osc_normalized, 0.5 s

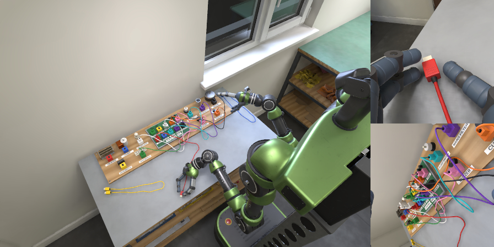R 563 -69 1026, 68 37 -63, -45 -47 -76, 126, tips 0 -75 146, 12 74 146, -12 74 146. L 339 389 818, -44 79 -43, 90 34 -28, 24, tips 0 21 145, 12 -20 147, -12 -20 147. Base. Camera -55 610 1995, 51 -33 -79, -56 -83 -2

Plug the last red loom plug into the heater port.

[0.000, -0.001, 0.000, 0.000, 0.000, 0.000, -1.00, 0.000, 0.000, 0.000, 0.000, 0.000, 0.000, 0.000, 0.000, 0.000, 0.001, -0.002, 0.002, 0.000, 0.000, 0.000, 0.93, 0.000, -0.055, 0.000, 0.000, 0.046, 0.000, 0.000, 0.053, 0.002, 0.000, 0.000, 0.000]
